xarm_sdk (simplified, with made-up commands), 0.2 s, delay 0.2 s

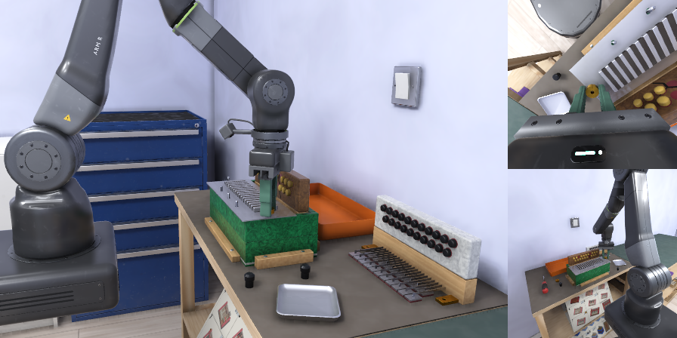R 455 -123 116, 0 0 -100, 58 81 0, 24. Base. Camera 160 -893 387, 32 92 -23, 95 -32 1
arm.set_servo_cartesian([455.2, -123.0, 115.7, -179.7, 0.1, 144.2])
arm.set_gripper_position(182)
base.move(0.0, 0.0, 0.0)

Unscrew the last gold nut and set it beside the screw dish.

arm.set_servo_cartesian([456.0, -123.0, 117.1, -179.8, 0.1, 144.4])
arm.set_gripper_position(0)
